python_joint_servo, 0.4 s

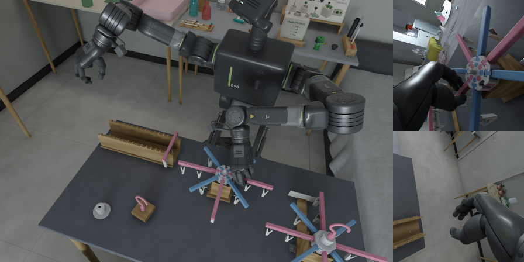R joints 157 63 -120 97 78 -105 55, 466 -458 340, -17 -16 -97, 77 -63 -4, 23, tips 15 28 125, 24 66 126, 6 66 125, -10 40 66, -22 39 60. L joints 122 20 -114 117 66 -96 94, 479 117 116, -2 43 -90, -99 -11 -3, 13, tips 15 -33 125, 23 -61 125, 6 -61 125, -10 -43 56, -22 -41 51. Torso joints 170. Base. Camera 1001 114 861, -64 -23 -73, -39 92 6
right.servo_j([2.745, 1.103, -2.087, 1.701, 1.362, -1.828, 0.964])
right.gripper.move(0.023)
right.move_thumb(0.015, 0.028, 0.125)
right.move_index(0.024, 0.066, 0.126)
right.move_middle(0.006, 0.066, 0.125)
right.move_ring(-0.010, 0.040, 0.066)
right.move_little(-0.022, 0.039, 0.060)
left.servo_j([2.133, 0.351, -1.982, 2.041, 1.158, -1.676, 1.638])
left.gripper.move(0.013)
left.move_thumb(0.015, -0.033, 0.125)
left.move_index(0.023, -0.061, 0.125)
left.move_middle(0.006, -0.061, 0.125)
left.move_ring(-0.010, -0.043, 0.056)
left.move_little(-0.022, -0.041, 0.051)
torso.move(0.170)
base.move(0.000, 0.000, 0.000)

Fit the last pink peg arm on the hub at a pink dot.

right.gripper.move(0.024)
right.move_ring(-0.010, 0.041, 0.065)
left.servo_j([2.169, 0.367, -1.943, 2.041, 1.201, -1.686, 1.593])
left.gripper.move(0.023)
left.move_thumb(0.015, -0.028, 0.125)
left.move_index(0.023, -0.065, 0.125)
left.move_middle(0.006, -0.065, 0.125)
left.move_ring(-0.010, -0.041, 0.064)
left.move_little(-0.021, -0.040, 0.057)
